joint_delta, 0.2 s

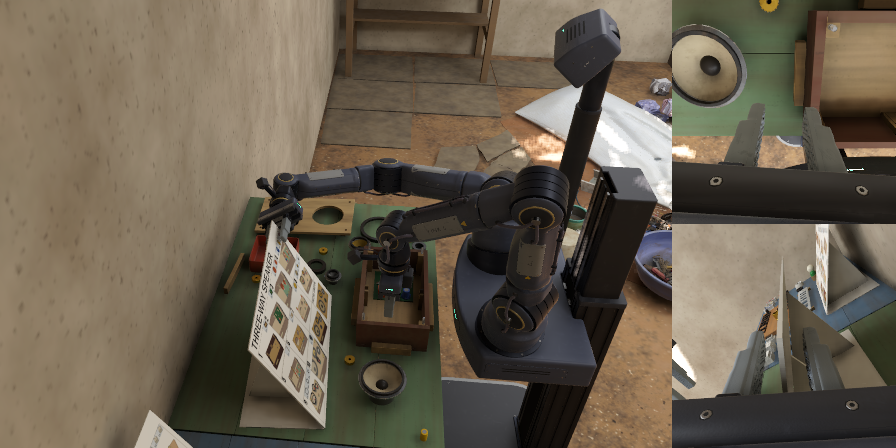R joints 23 90 85 48 -17 69 -55, 642 29 238, -7 100 0, 87 6 -50, 30. L joints -36 10 -25 119 -18 57 17, 353 183 190, 0 0 -100, -9 -100 0, 30. Torso joints 529. Base. Camera 386 1191 1209, 7 -79 -61, -100 -10 1

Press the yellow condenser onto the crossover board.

R525488500485509542494500 L544473473546475460453500 B500500500
